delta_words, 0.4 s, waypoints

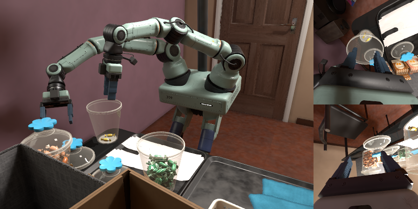R -383 425 851, 19 64 -74, 97 0 26, 86. L -183 332 892, -15 98 -9, 42 -2 -91, 50. Camera 522, 0 39 92, 100 1 0

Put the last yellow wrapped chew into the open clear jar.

R right 0 tipaway 0 L right 66 up 52 away 37 tipaway 0
